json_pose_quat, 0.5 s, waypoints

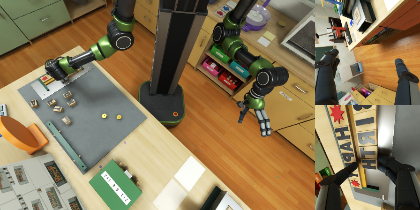R 133 -697 42, -21 -21 -95, 69 66 -30, 46, tips 0 -32 145, 12 31 147, -12 31 146. L 495 295 251, 77 14 -62, -61 -9 -78, 126, tips 0 75 145, 12 -74 147, -12 -74 147. Base. Camera 679 -203 869, -41 10 -91, 2 99 10
{"right": {"position": [0.133, -0.697, 0.042], "rotation": [0.057, -0.387, -0.910, 0.139], "gripper": 0.046, "thumb": [0.000, -0.032, 0.145], "index": [0.012, 0.031, 0.147], "middle": [-0.012, 0.031, 0.146]}, "left": {"position": [0.495, 0.295, 0.251], "rotation": [0.336, -0.685, 0.583, -0.278], "gripper": 0.126, "thumb": [0.000, 0.075, 0.145], "index": [0.012, -0.074, 0.147], "middle": [-0.012, -0.074, 0.147]}, "base": [0.000, 0.000, 0.000]}

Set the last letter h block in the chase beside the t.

{"right": {"position": [0.140, -0.692, 0.061], "gripper": 0.045, "index": [0.012, 0.030, 0.146], "middle": [-0.012, 0.030, 0.146]}, "left": {"rotation": [0.335, -0.686, 0.583, -0.278]}, "base": [0.000, 0.000, -0.001]}
